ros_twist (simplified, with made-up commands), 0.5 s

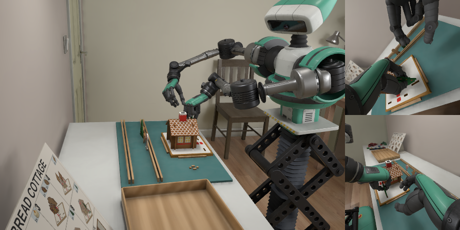R 452 -254 960, -34 51 -79, 74 66 11, 44, tips 15 17 124, 23 76 125, 6 76 125, -10 40 66, -22 40 59. L 419 -146 902, 6 21 -98, -99 -7 -8, 0, tips 15 -38 123, 24 -52 125, 6 -53 125, -10 -43 56, -22 -42 51. Base. Camera 788 1154 1387, -20 -93 -32, -98 20 5

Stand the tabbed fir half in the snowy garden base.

right_twist: {linear: {x: 0.000, y: 0.000, z: 0.000}, angular: {x: 0.00, y: 0.00, z: 0.00}}
right_gripper: {position: 0.044}
right_thumb: {thumb_x: 0.000, thumb_y: 0.000, thumb_z: 0.000}
right_index: {index_x: 0.000, index_y: 0.000, index_z: 0.000}
right_middle: {middle_x: 0.000, middle_y: 0.000, middle_z: 0.000}
right_ring: {ring_x: 0.000, ring_y: 0.000, ring_z: 0.000}
right_little: {little_x: 0.000, little_y: 0.000, little_z: 0.000}
left_twist: {linear: {x: 0.000, y: 0.000, z: -0.017}, angular: {x: 0.00, y: 0.00, z: 0.00}}
left_gripper: {position: 0.000}
left_thumb: {thumb_x: 0.000, thumb_y: 0.000, thumb_z: 0.000}
left_index: {index_x: 0.000, index_y: 0.000, index_z: 0.000}
left_middle: {middle_x: 0.000, middle_y: 0.000, middle_z: 0.000}
left_ring: {ring_x: 0.000, ring_y: 0.000, ring_z: 0.000}
left_little: {little_x: 0.000, little_y: 0.000, little_z: 0.000}
cmd_vel: {linear: {x: 0.000, y: 0.000}, angular: {z: 0.000}}
